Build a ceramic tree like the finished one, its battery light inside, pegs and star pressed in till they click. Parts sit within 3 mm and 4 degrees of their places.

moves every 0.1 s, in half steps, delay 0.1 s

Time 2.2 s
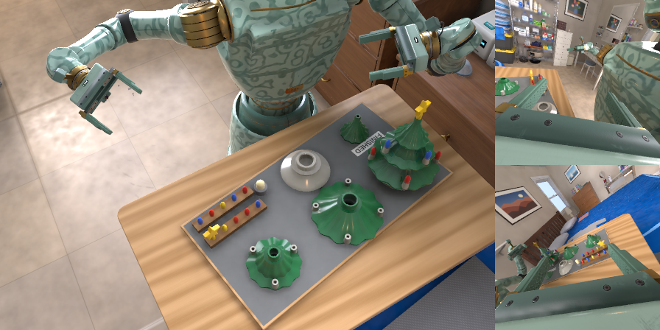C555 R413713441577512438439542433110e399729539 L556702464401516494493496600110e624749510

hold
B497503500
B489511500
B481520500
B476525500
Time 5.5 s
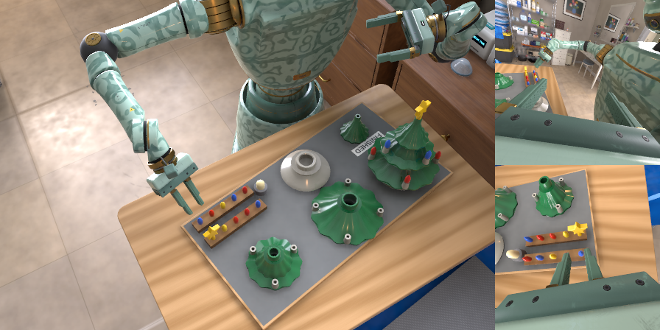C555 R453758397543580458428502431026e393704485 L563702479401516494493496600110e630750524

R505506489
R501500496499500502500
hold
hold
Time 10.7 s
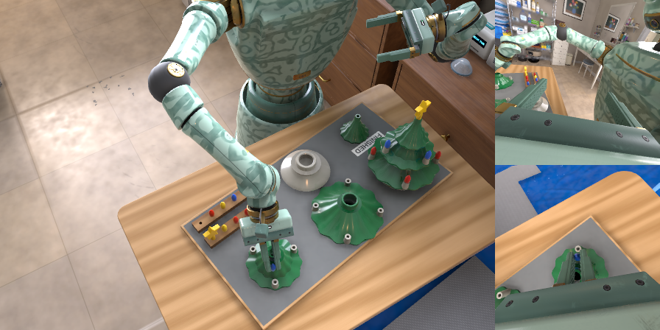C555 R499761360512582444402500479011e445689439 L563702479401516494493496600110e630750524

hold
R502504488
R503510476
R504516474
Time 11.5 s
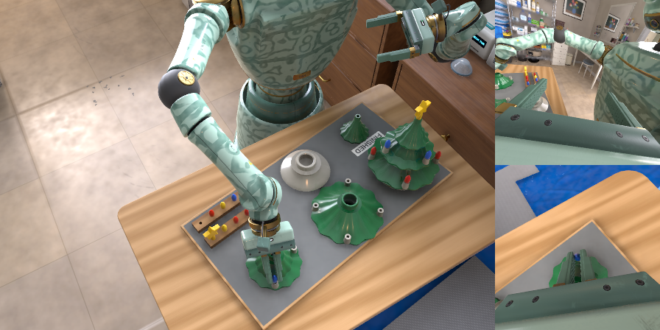C555 R500765354513582444402500479011e450693437 L563702479401516494493496600110e630750524

R499522502e513500498
Re511500497
R498514501
hold
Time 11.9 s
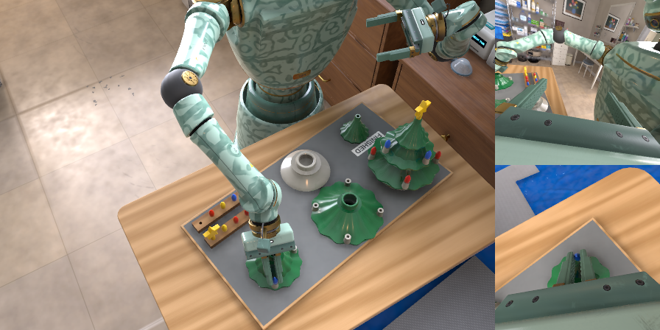C555 R500767354513581443402501479012e451693437 L563702479401516494493497600110e630749525

hold
hold
R498506501
R498500501
hold
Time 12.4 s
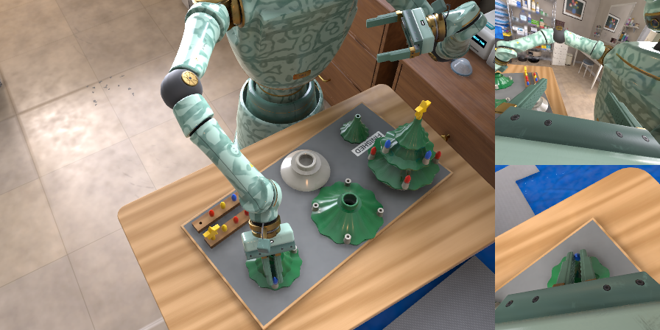C555 R500767354513581443402500479012e451693437 L563702479401516494493496600110e630749525

R499500502502502501512
hold
R500498500
hold
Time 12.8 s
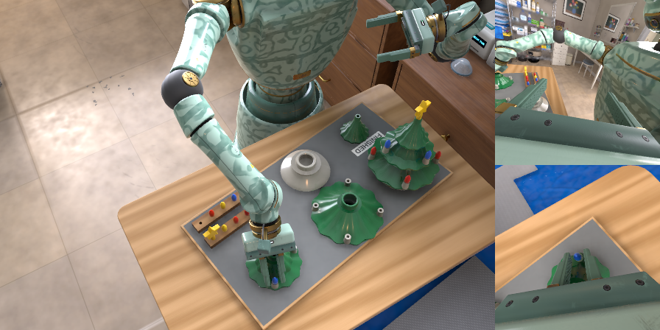C555 R500768354512582444402500480024e451693437 L563702479401516494493496600110e630749524

hold
hold
R499484502
R499468504500498500503
R497450511500496500500
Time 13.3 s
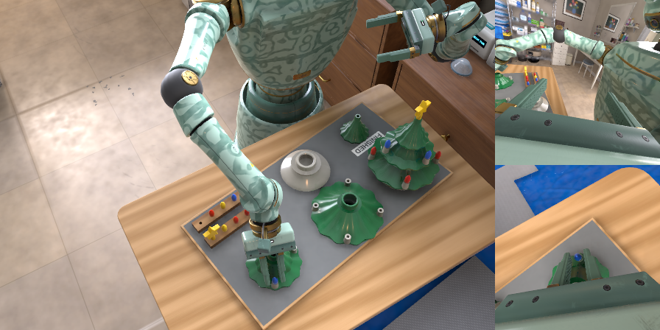C555 R500765354512582444402500480024e451692437 L563702479401516494493496600110e630749524

R494438527502494501500
R492438554505488504500
R488448580507484504500
R485470600508482502500e427468534
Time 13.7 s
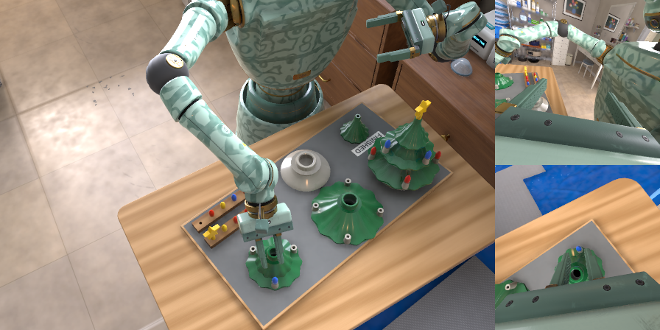C555 R499755360514583446403499475027e445683440 L563702479401516494493496600110e630749524

R484490608510480503500e424482536
R483502612510480503500
R485506612510480503500
R484520608510480503500
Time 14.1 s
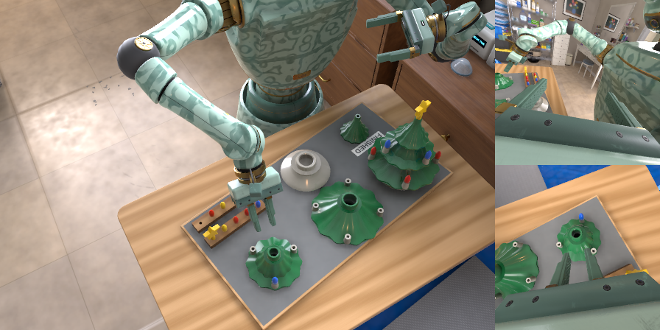C555 R495751381519586452408499462027e429678448 L563702479401516494493496600110e630749524

R485532598510482503500
R489542578508484502500
R492546560508486502500
R495538538506490502500
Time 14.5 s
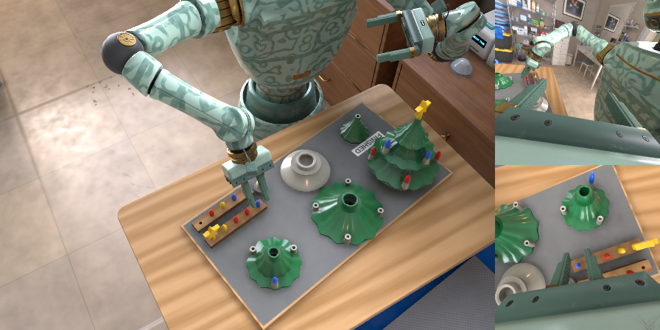C555 R492758403523589460414499449027e419679454 L563702479401516494493496600110e630749524

R497526522504494501500
R498512512
hold
hold
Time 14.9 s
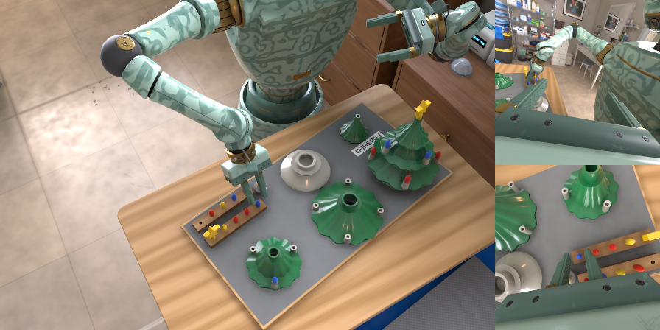C555 R491763407524590463416500445027e418682454 L563702479401516494493496600110e630749524

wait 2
R500508500
R498518499
R498528499
R499532502e507520492
